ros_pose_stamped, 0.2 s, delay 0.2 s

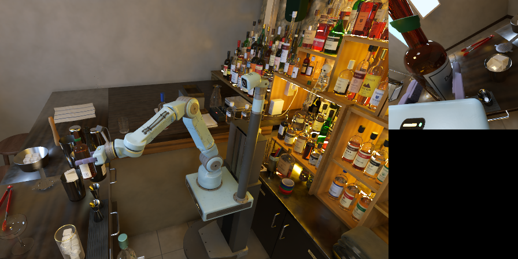R 692 171 1364, 98 -9 -15, -13 -95 -28, 51. Camera 548 964 1901, -31 -81 -50, -94 34 3
pose: {position: {x: 0.6915, y: 0.1710, z: 1.3642}, orientation: {x: -0.744, y: 0.142, z: -0.650, w: 0.061}}
gripper: {position: 0.0515}

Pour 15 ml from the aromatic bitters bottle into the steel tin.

pose: {position: {x: 0.7025, y: 0.1676, z: 1.3356}, orientation: {x: -0.747, y: 0.181, z: -0.637, w: 0.062}}
gripper: {position: 0.0430}
